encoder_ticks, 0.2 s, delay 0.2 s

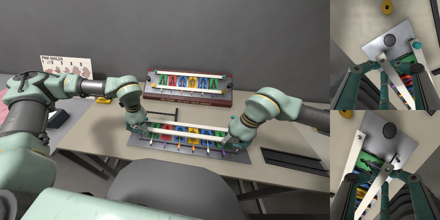R joints 83 55 -83 130 -130 114 37, 382 -237 83, 1 0 -100, -100 1 -1, 25, tips 0 -24 146, 17 9 145, -17 9 145. L joints 91 45 -93 129 -125 106 50, 383 183 83, 1 0 -100, 100 0 1, 23, tips 0 23 147, 14 -11 145, -15 -11 145. Torso joints 355. Base. Camera 105 13 540, 68 11 -73, 16 -99 0
2997,2670,1099,3524,567,3344,2475,25,0,-24,146,17,9,145,-17,9,145,3087,2565,985,3521,624,3256,2620,23,0,23,147,14,-11,145,-15,-11,145,355,0,0,2048

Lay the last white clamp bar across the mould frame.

2978,2733,1094,3563,562,3326,2461,10,0,-15,142,16,3,144,-14,3,143,3061,2519,991,3556,601,3261,2700,8,0,14,143,12,-5,143,-11,-5,143,355,0,0,2048
